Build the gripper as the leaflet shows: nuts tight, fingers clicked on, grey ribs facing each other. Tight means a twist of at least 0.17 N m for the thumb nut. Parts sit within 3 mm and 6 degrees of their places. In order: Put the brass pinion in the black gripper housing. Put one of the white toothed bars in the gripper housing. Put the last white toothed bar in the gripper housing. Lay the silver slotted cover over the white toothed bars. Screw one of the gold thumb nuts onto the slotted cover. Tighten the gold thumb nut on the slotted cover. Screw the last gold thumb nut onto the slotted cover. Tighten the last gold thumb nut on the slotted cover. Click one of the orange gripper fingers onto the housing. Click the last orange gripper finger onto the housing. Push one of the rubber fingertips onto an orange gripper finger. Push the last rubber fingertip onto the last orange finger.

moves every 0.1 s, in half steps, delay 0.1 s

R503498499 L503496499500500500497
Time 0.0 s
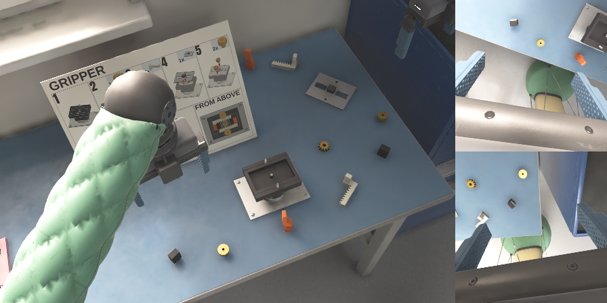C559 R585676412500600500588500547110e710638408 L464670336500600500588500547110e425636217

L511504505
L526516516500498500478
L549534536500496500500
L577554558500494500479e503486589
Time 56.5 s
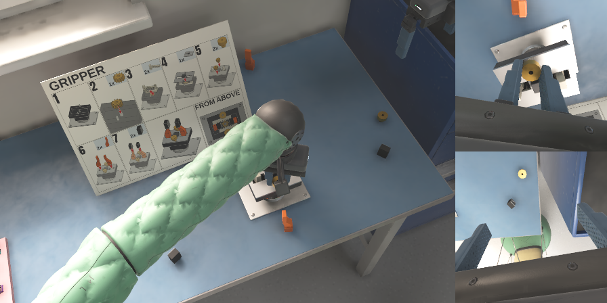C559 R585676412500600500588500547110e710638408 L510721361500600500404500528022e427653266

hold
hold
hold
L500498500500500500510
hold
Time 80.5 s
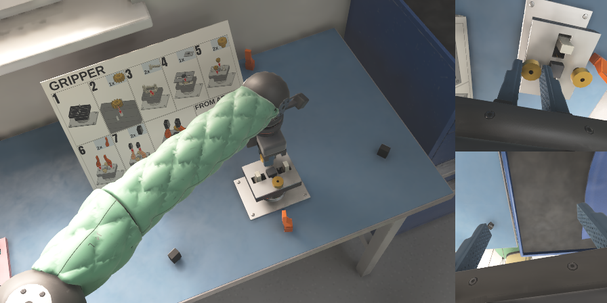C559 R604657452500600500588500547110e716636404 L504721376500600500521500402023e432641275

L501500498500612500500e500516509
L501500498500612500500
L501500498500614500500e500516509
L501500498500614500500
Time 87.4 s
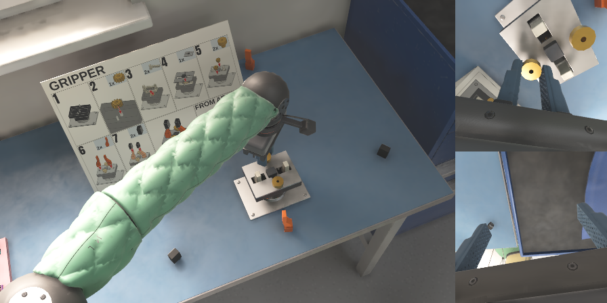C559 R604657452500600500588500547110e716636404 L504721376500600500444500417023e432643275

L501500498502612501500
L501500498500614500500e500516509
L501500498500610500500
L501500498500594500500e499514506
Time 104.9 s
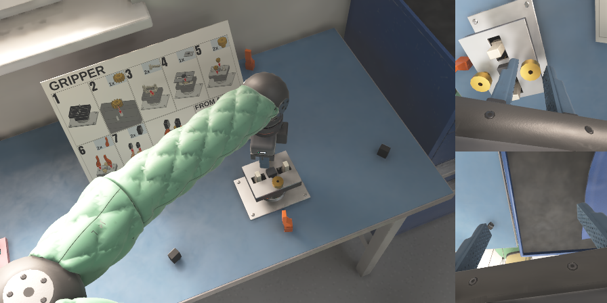C559 R604657452500600500588500547110e716636404 L504721376500600500505500600032e435631276

L499496497500426500468
L499498497500458500500e504498511
L499498497500484500500
hold
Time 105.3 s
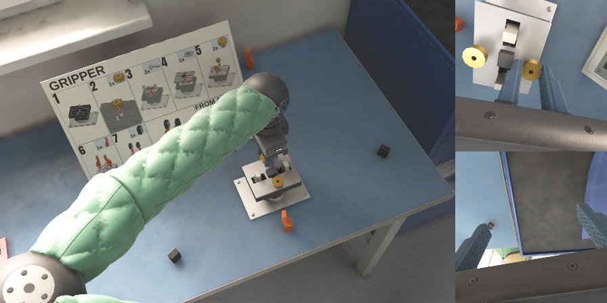C559 R604657452500600500588500547110e716636404 L504721376500600500460500592022e436628276

L499498497500506500500
L499498497500544500500
L501498498500586500500e498520510
L501498498500610500500
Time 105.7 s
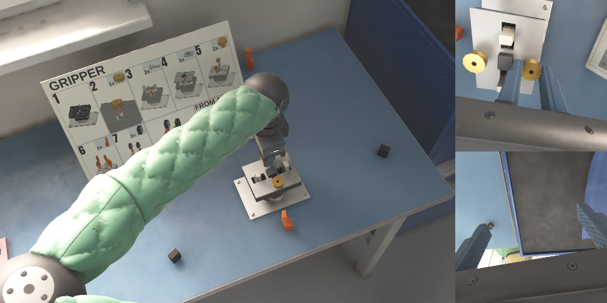C559 R604657452500600500588500547110e716636404 L504721376500600500490500600022e436630276

L501498498500614500500e496524509
L499498497500612500500
L501498498500614500500e497520507
L501498498500616500500
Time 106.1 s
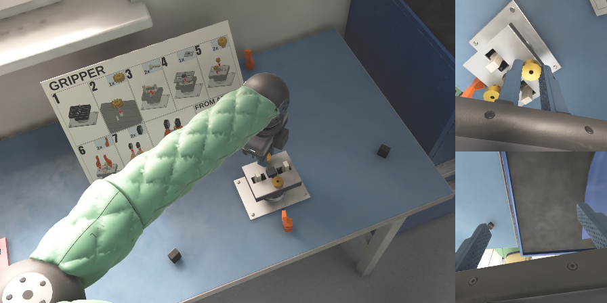C559 R604657452500600500588500547110e716636404 L504721376500600500568500574022e434634275

L501498498500614500500e497522507
L501498498500614500500
L501498498500614500500e497522507
L501498498500612500500e498518508
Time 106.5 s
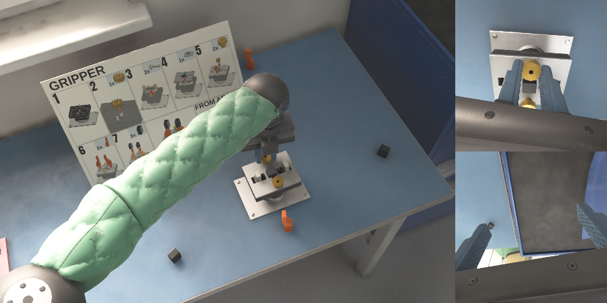C559 R604657452500600500588500547110e716636404 L504721376500600500600500509022e433637275

L501498498500612500500
L501498498500612500500e499520511
L501498498500616500500
L501498498500616500500e501516512
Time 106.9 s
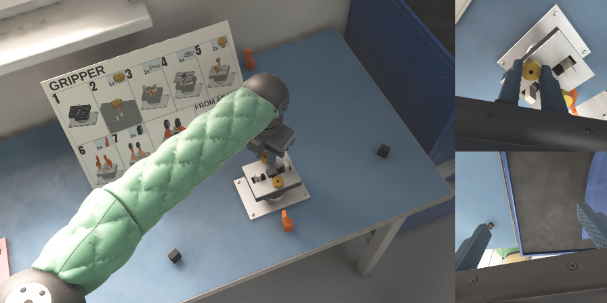C559 R604657452500600500588500547110e716636404 L504721376500600500574500432022e433639275

L501498498500614500500
L501498498500614500500e500516509
L501498498500616500500
L501498498500612500500e501518512
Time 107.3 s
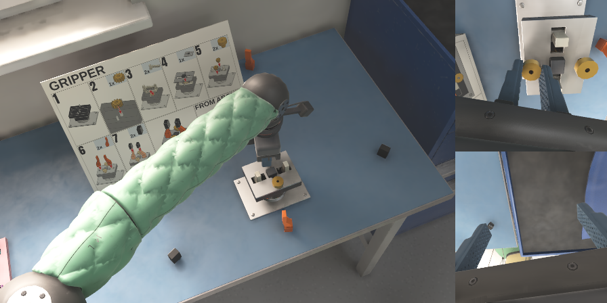C559 R604657452500600500588500547110e716636404 L504722376500600500498500400022e432642275

L501498498500614500500
L501498498500616500500e500514509
L501498498500612500500
L501498498500596500500e502510510
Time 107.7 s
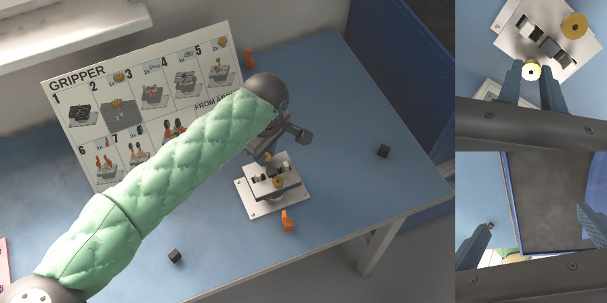C559 R604657452500600500588500547110e716636404 L504722376500600500425500434022e431644275

L501498498500574500500
L501498498500544500500
L501498498500520500500
hold
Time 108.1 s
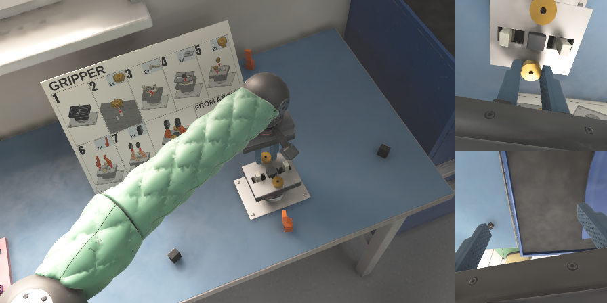C559 R604657452500600500588500547110e716636404 L504722376500600499404499473024e431645275

hold
L501498498503500499510
L501498498503500499508
hold
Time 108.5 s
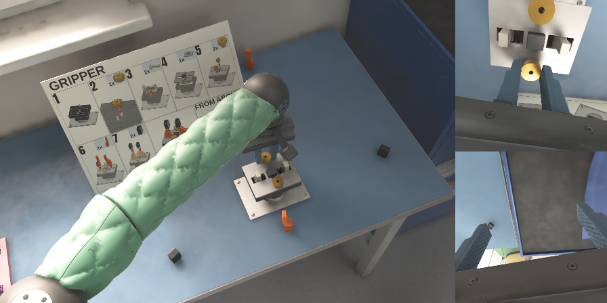C559 R604657452500600500588500547110e716636404 L504722376500600500404500474024e431645275

hold
hold
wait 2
L499482497
L500464500
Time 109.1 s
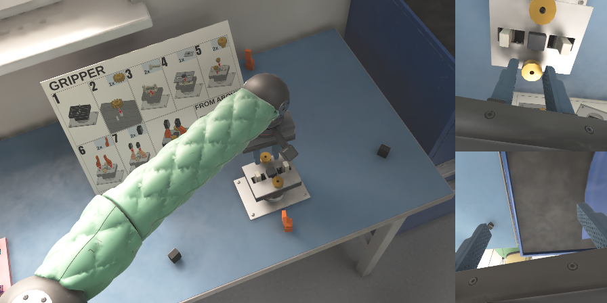C559 R604657452500600500588500547110e716636404 L504722376500600500404500474032e431646275

L506434516502494501500
L515412538505486503497e522460534
L530398573509476504500e539450564
L539394606515466507500e554444587
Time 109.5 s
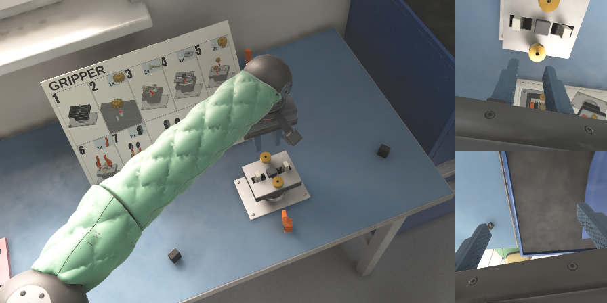C559 R604657452500600500588500547110e716636404 L506707382499600503406500467032e435637280

L535410624516460508496e565450598
L524424634519456511494e572456602
L510454639518454513500e577472606
L495488639517454515500e580490608
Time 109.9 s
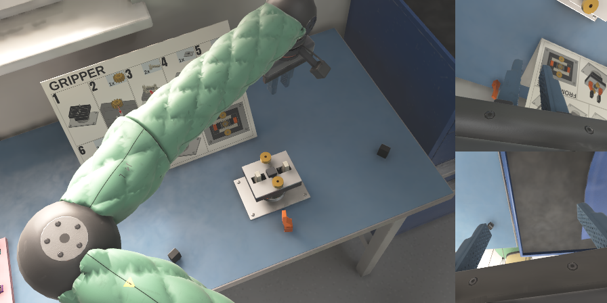C559 R604657453500600500588500547110e716636404 L513690406492599512417500444023e446628295

L478528638517454517500e580512608
L465558633517454517500e580532608
L452582632516454518500e582552609
L444592622513456519500e585566606
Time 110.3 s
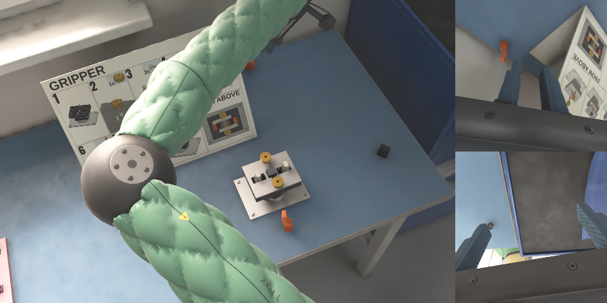C559 R604657453500600500588500547110e716636405 L508696439474595517444499417023e466629320

L439600604509462518500e582576595
L446590579508472515500e570576577
L464566545507482510500e548566553
L480544519e531548534
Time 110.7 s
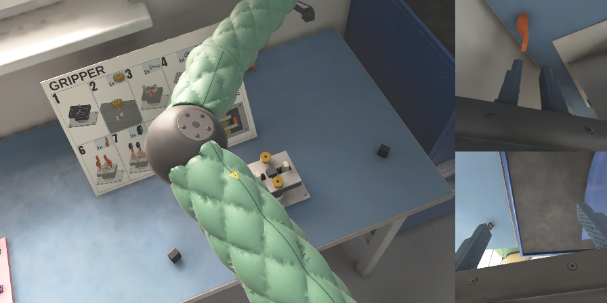C559 R604657453500600500588500547110e716636404 L498716460460591513467499406023e479641335

L490520502503498503500
hold
hold
hold
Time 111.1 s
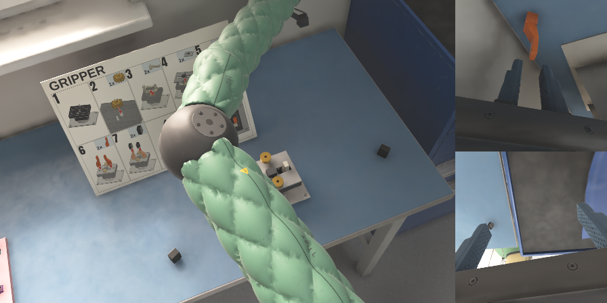C559 R604657452500600500588500547110e716635404 L496720461458590514469500405023e479643335

hold
hold
L497496497
hold
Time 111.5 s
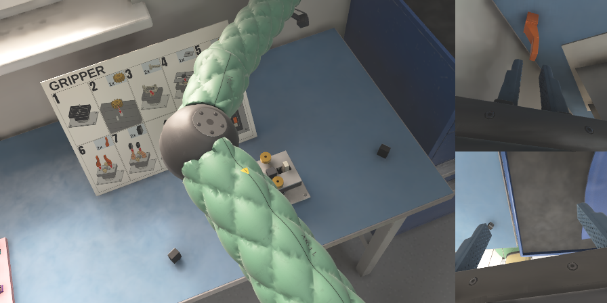C559 R604657453500600500588500547110e716635404 L496720462458590514469500405023e479643335

L497496497
hold
hold
hold
L499514497500502500500
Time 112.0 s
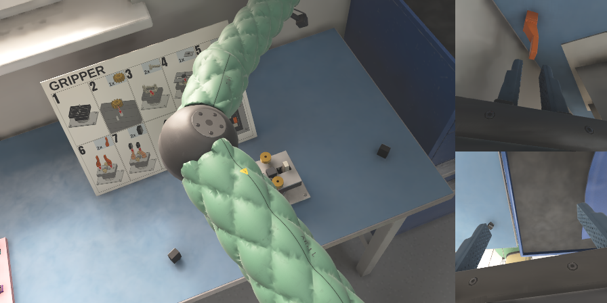C559 R604657452500600500588500547110e716635404 L496720461458590514469500405023e479643335

L499532497501506498500
L499542497
L499538497
L500528496
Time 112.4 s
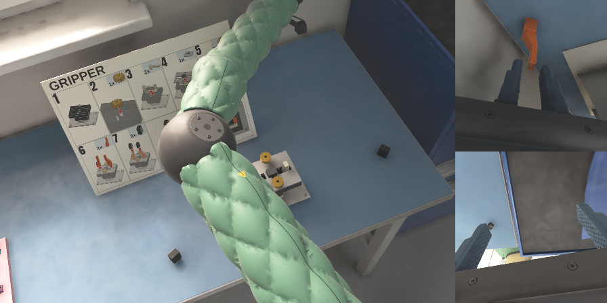C559 R604657452500600500588500547110e716635404 L496727462459590515466500406023e478648336

L500514496
L500504496
L501500498500500500477
hold
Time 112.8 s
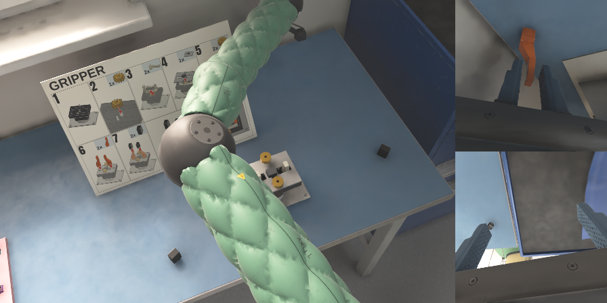C559 R604657452500600500588500547110e716635404 L496731461459590515466500406023e478649336

hold
hold
hold
hold
hold
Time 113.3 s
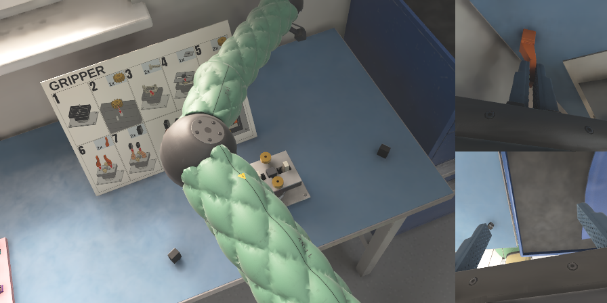C559 R604657452500600500588500547110e716635404 L496731461459590515466500406007e478649336

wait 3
L502482496
L502462496e515494509
L499432497e516478508
L501408494500498500500e515470505
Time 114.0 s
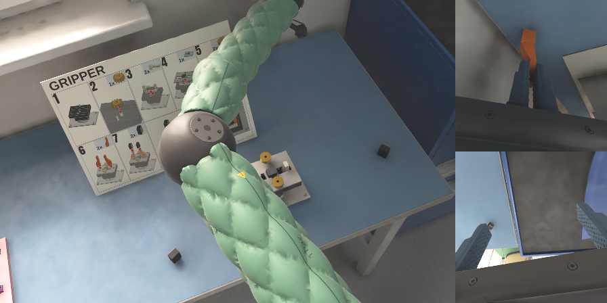C559 R604657452500600500588500547110e716636404 L496726461459590515466500406007e478647335

L507398479500488500500e513466501
L518400457500474500500e512460499
L530422421500450500500e509460495
L543446388498426499500e502468490
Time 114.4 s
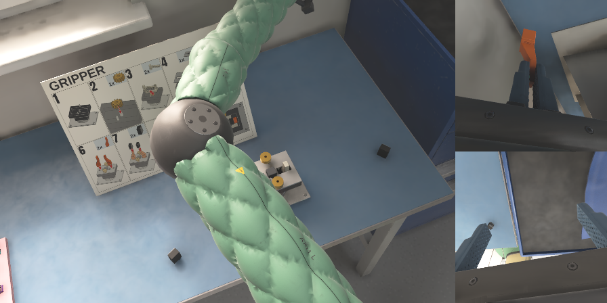C559 R604657452500600500588500547110e716635404 L499706455457590510480501402007e478635332

L544472366498412499500e492482488
L540488357498406499500e481496484
L532500350496402498500e466506473
L523500350496400498500e458500463
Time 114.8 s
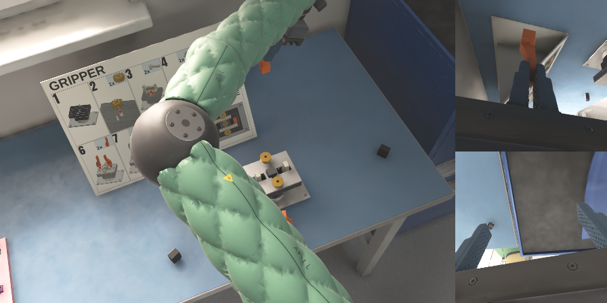C559 R604657452500600500588500547110e716635404 L507701428460590483541502409007e473628326

L513498347496398498500e456472447
L503496351496400498500e448472432
L492496355499400497500e431488415
L481500359499400497500e417504398
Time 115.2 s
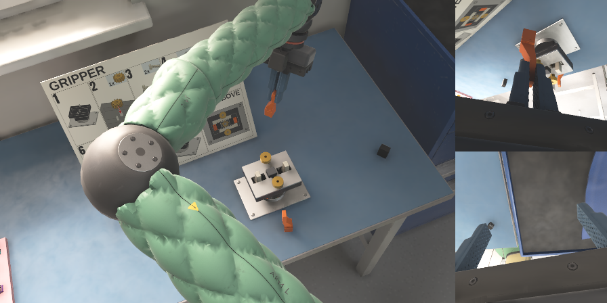C559 R604657452500600500588500547110e716636404 L510701397481590461591501459007e462621312

L470498365499404497500e416508386
L466500378496416498500
L471500410496436498500e440528411
L480500444498460499500e462528445
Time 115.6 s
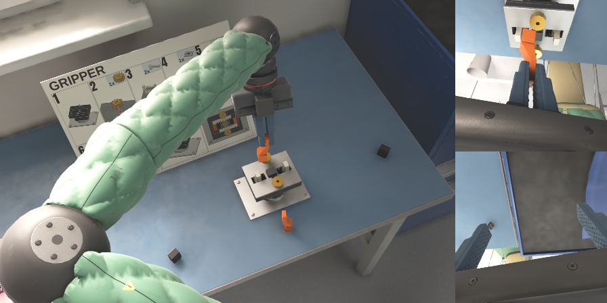C559 R604657452500600500588500547110e716636404 L504701371509590458598500522007e444620287

L490500473498480499500
hold
hold
hold
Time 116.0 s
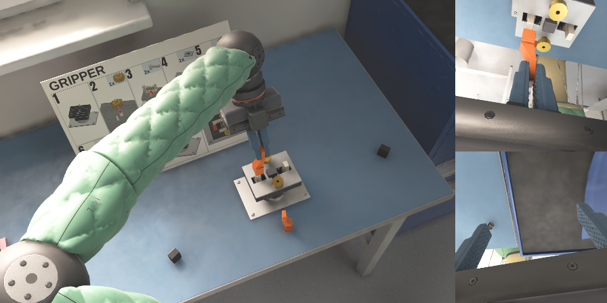C559 R604657453500600500588500547110e716636404 L502701366515590458594500534007e439623278

hold
L497498497
hold
L496500498
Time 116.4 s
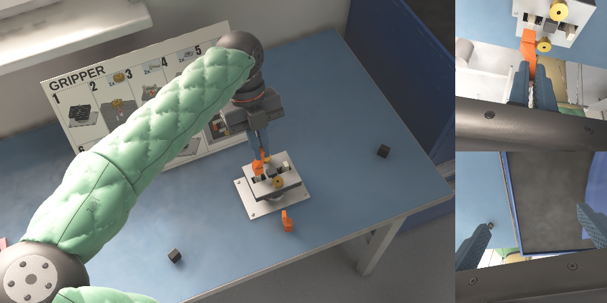C559 R604657452500600500588500547110e716636404 L502701366515590458594500534007e439623277

hold
hold
hold
L500506496502500501500
L502516496
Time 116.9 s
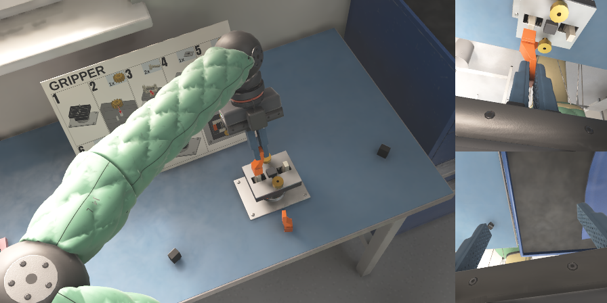C559 R604657452500600500588500547110e716636404 L502702366515590459594500534007e438623277

L502518496
L501514498
L501512498
L499514497
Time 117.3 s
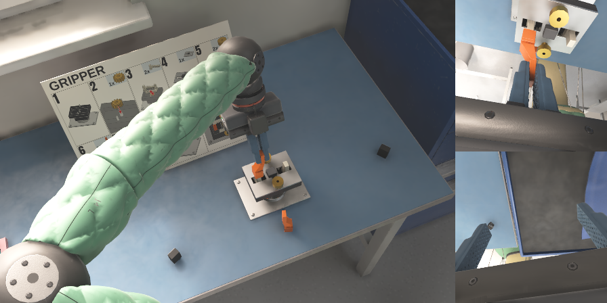C559 R604657452500600500588500547110e716636404 L502705366515590459594500534007e438625278

hold
hold
hold
hold
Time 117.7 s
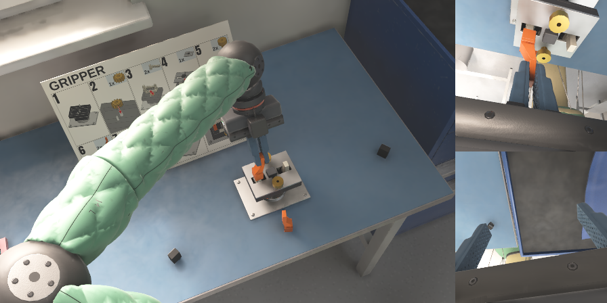C559 R604657452500600500588500547110e716636404 L502707366515590459594500534007e438626278

hold
L501498498
hold
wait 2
L499506497
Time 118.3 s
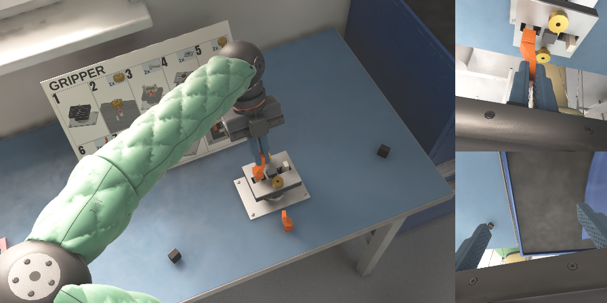C559 R604657452500600500588500547110e716636404 L502707366515590459594500534007e438626279

L499514497
L499518497
L499516497
L500516496e502510514
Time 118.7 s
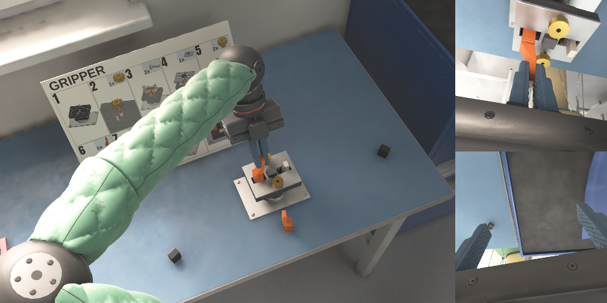C559 R604657452500600500588500547110e716636404 L502710366515590459594500534007e438627279

L500522496e502512514
L500522496
hold
hold
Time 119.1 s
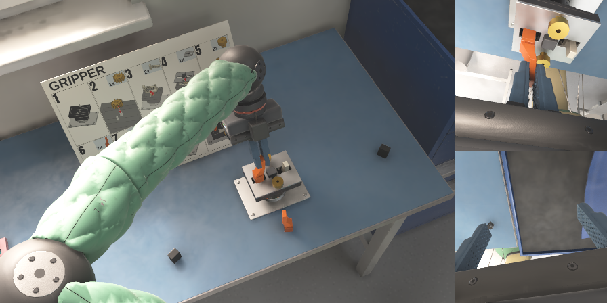C559 R604657452500600500588500547110e716636405 L502711366514590459594501534007e438627280

hold
L498512495
L498502495
L498496495
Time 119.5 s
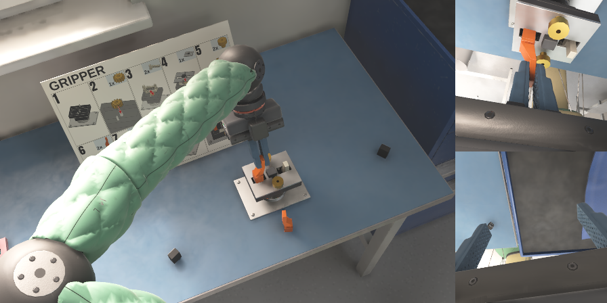C559 R604658453500600500588500547110e716636405 L502711366515590458594500534007e438627280

L500492496
hold
hold
hold
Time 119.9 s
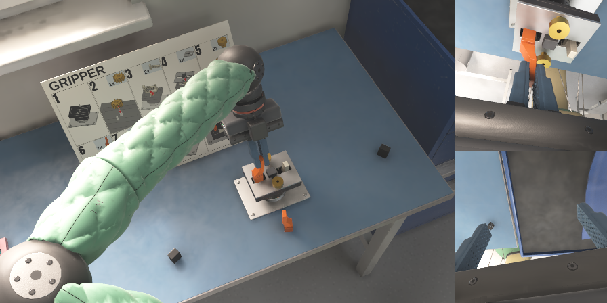C559 R604657453500600500588500547110e716636404 L502710366515590459594500534007e438627279

hold
L500496496
L500498496500500500514
hold
hold
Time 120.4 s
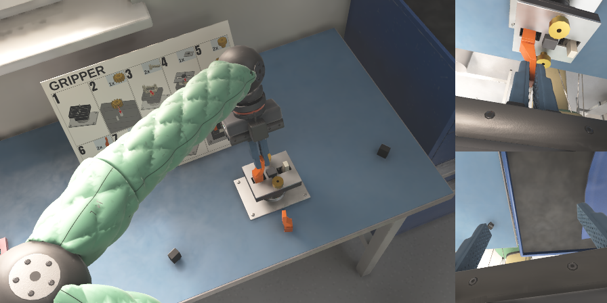C559 R604657452500600500588500547110e716636404 L502710366515590460594500534007e438627279

hold
hold
hold
hold
L502484492503502499500
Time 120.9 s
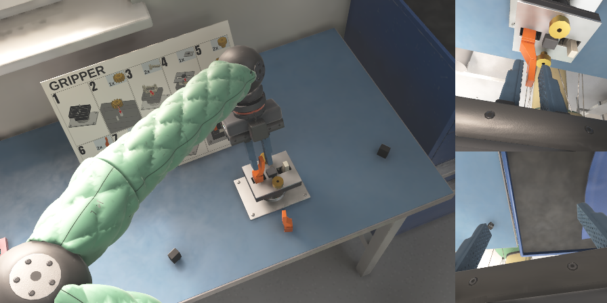C559 R604657452500600500588500547110e716636404 L502710366515590459594500534021e438627279

L506466483508506502500
L512448470515510505500e497474472
L518442462522514506503e496468461
L519460458525516507500
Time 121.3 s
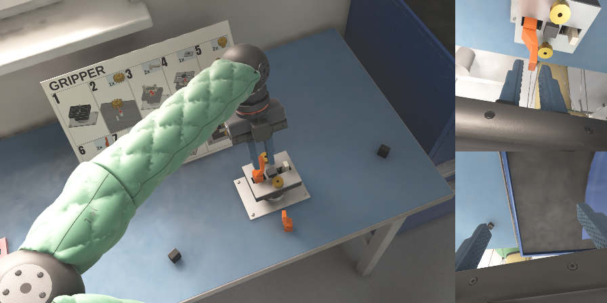C559 R604657453500600500588500547110e716636404 L503705363512593464595500530021e437624274

L518490456525518507500
L519528454526518505500
L521558455525518503500
L521578455525518503500e480538476
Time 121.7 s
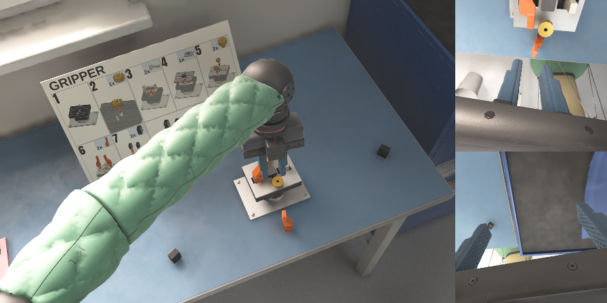C559 R604657452500600500588500547110e716636404 L508702354503598481598500518024e434621263

L519584458525516503500e484538482
L516566470519512502500
L510542478511508501500
L505518489507504499500
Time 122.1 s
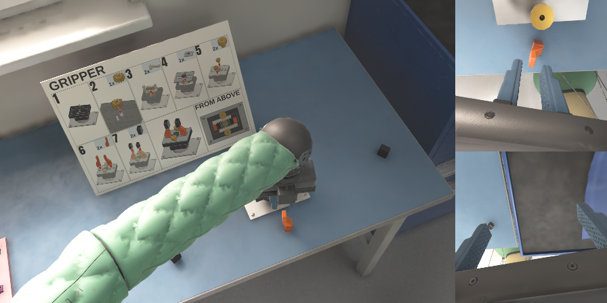C559 R604657452500600500588500547110e716636404 L512719346500600498600500507024e430628257

L502504496
L501498498500500500500
hold
L499500497
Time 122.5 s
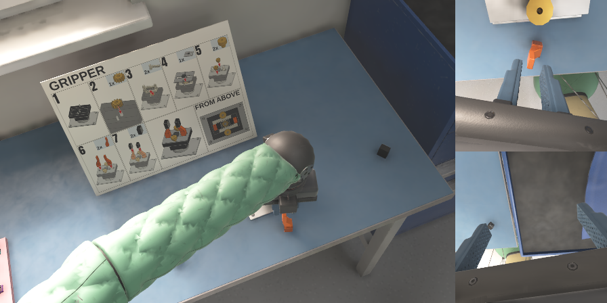C559 R604657452500600500588500547110e716636405 L512721345500600500600500505024e429630256

L500516496
L500534496500502500500
L500542496
L499538497e502516521
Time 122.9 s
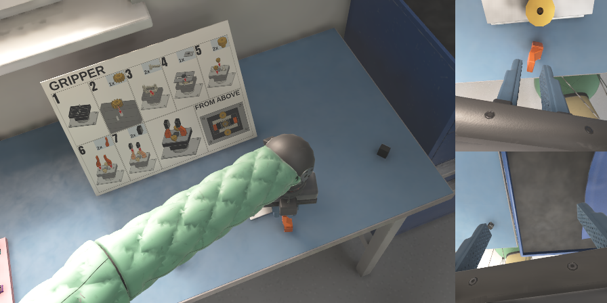C559 R604657452500600500588500547110e716636405 L512725344500600500600500504024e429632257

L501526498
L501516498
hold
L501500498500500500476
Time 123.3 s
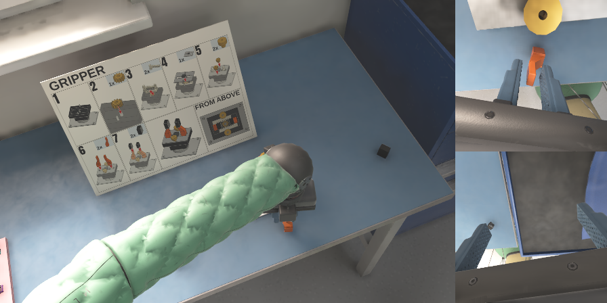C559 R604657452500600500588500547110e716636405 L512732344500600500600500504024e429634259

L501498498
hold
L499498497
hold
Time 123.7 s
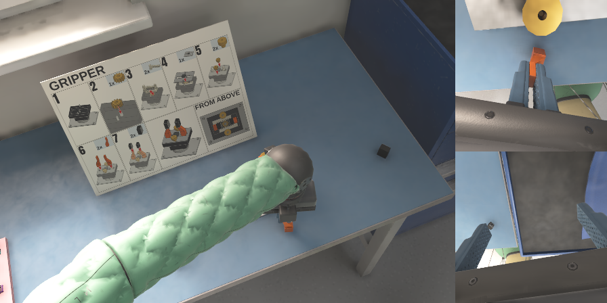C559 R604657452500600500588500547110e716636404 L512732344500600500600500504007e429635260

hold
L499484497
L499466497
L501440498
L501420498e506468487
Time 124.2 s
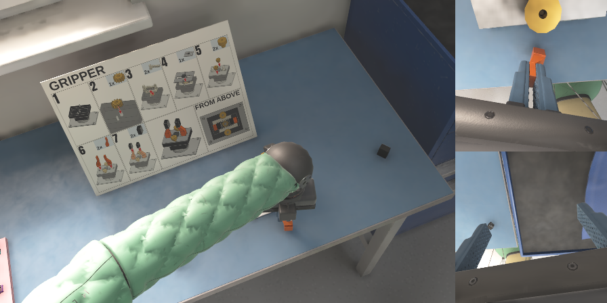C559 R604657452500600500588500547110e716636405 L512729344500600500600500504007e429634258

L499404502e509460486
L499402511500496500500e510462493
L500408538500486500500e518462519
L500426566500476500500e525464547
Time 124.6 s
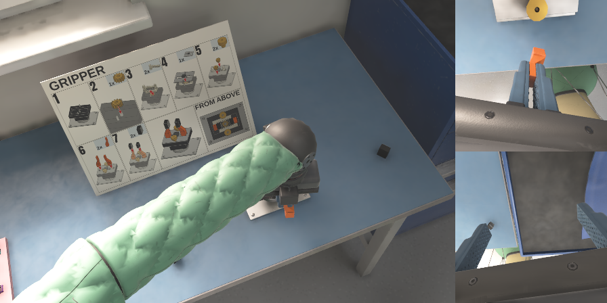C559 R604657452500600500588500547110e716636404 L512710346500600500600500505007e430625254

L499452592500468500500e532470574
L499480601500464500500e531482585
L501504580500470500500e524498573
L499514550502480501500e517508554
